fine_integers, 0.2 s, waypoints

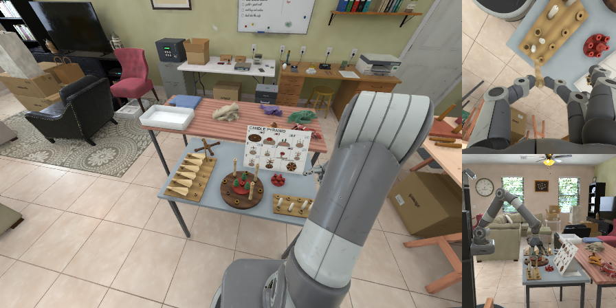R 492 -292 194, 5 2 -100, 87 50 5, 12, tips 0 -18 175, 30 102 173, 0 18 177, -30 102 173. Base. Head 1 44. Camera 22 158 863, 71 1 -70, 2 -100 0
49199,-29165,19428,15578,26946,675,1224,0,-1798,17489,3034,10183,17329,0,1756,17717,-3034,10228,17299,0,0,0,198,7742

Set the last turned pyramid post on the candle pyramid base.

53080,-23088,23428,15546,26965,676,39,0,466,16396,3034,9404,17589,0,-1845,15807,-3034,9868,17505,-1,0,0,198,7742
